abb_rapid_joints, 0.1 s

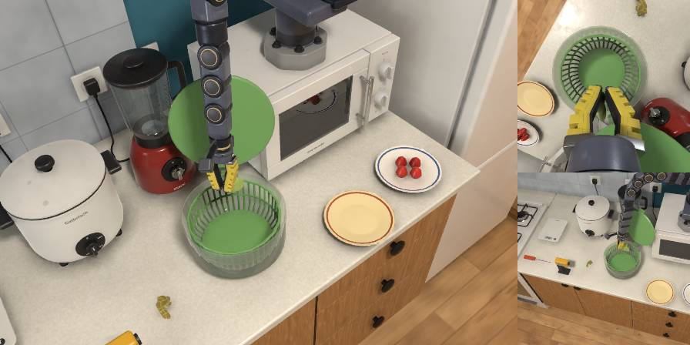R joints -41 24 14 24 64 -1 94, 385 225 224, 18 16 -97, 58 -82 -3, 1. Camera 697 859 992, -37 -58 -73, -80 59 -6
MoveAbsJ [-40.6,23.5,13.9,24.0,63.6,-0.8,94.4], vmax, fine, tool0;
g_MoveTo 1.2;

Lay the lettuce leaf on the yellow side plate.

MoveAbsJ [-40.8,23.5,14.2,24.0,63.6,-0.8,94.1], vmax, fine, tool0;
g_MoveTo 0.0;
